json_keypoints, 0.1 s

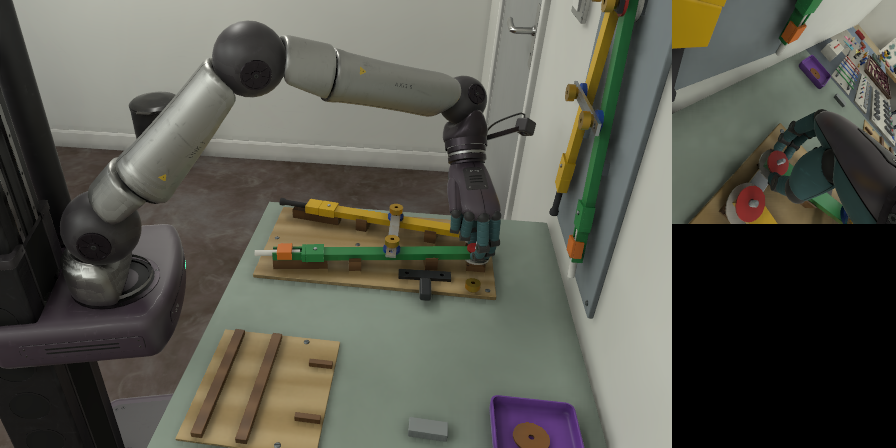R 649 -41 46, 0 0 -100, -2 -100 0, 24, tips 15 25 125, 24 65 126, 7 64 126, -10 43 56, -22 42 51. Base. Camera 334 -785 593, 9 83 -54, 99 -12 -1
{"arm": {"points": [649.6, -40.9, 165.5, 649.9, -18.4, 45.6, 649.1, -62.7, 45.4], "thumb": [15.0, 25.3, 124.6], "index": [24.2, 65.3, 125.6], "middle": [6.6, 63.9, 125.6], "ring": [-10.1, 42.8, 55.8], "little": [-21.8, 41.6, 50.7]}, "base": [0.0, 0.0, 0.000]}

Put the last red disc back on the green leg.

{"arm": {"points": [649.6, -40.9, 165.4, 649.9, -16.3, 45.4, 649.0, -64.7, 45.3], "thumb": [14.9, 22.3, 124.6], "index": [24.2, 68.4, 125.6], "middle": [6.6, 66.9, 125.6], "ring": [-10.6, 42.4, 56.1], "little": [-21.4, 41.6, 50.8]}, "base": [-0.1, 0.0, 0.000]}
